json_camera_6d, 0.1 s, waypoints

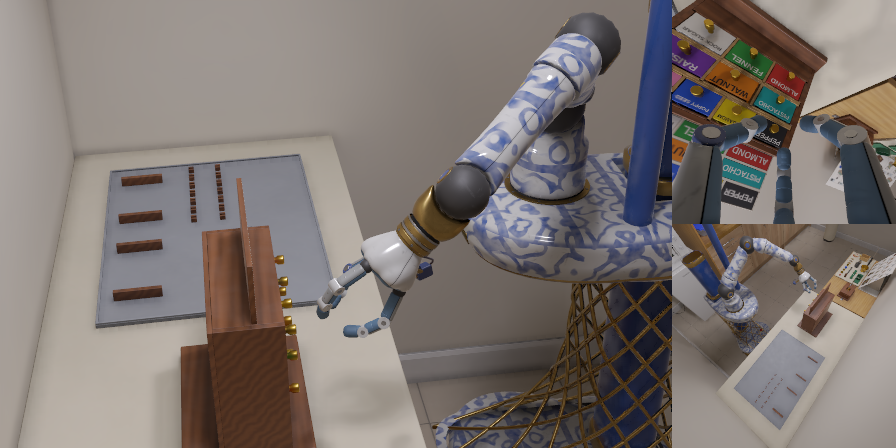R 2 128 1465, -68 68 27, 16 49 -86, 43, tips 0 -30 146, 25 14 147, -25 14 146. Base. Camera 1871, -3 -86 -50
{"arm": {"position": [0.002, 0.128, 1.465], "rotation": [0.715, 0.542, 0.442, 0.156, 0.492, -0.857], "gripper": 0.043, "thumb": [0.000, -0.030, 0.146], "index": [0.025, 0.014, 0.147], "middle": [-0.025, 0.014, 0.146]}, "base": [0.000, 0.000, 0.000]}

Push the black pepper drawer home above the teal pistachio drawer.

{"arm": {"position": [0.020, 0.119, 1.463], "rotation": [0.716, 0.541, 0.441, 0.153, 0.495, -0.855], "gripper": 0.064, "thumb": [0.000, -0.043, 0.146], "index": [0.036, 0.021, 0.147], "middle": [-0.037, 0.021, 0.146]}, "base": [0.000, 0.000, 0.000]}
